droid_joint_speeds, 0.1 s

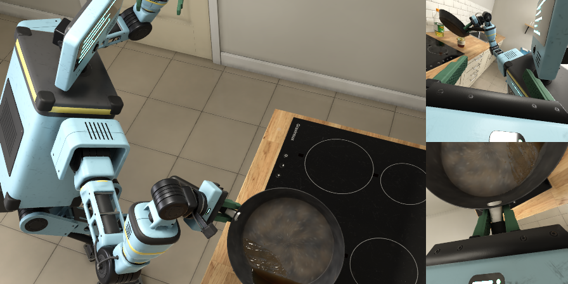R joints 0 75 90 102 -93 104 68, 347 -635 246, 71 -4 -70, -68 -31 -67, 25. L joints 104 13 -19 92 -52 85 -18, 417 42 366, -47 -88 -7, -88 46 12, 110. Torso joints 363. Camera 69 -1307 1438, 21 59 -78, 91 -40 -5

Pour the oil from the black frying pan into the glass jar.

[0.01, -0.02, 0.00, 0.01, 0.02, -0.02, 0.02, 1.00, 0.00, 0.00, 0.00, 0.00, 0.00, 0.00, 0.00, 0.00, 0.000]
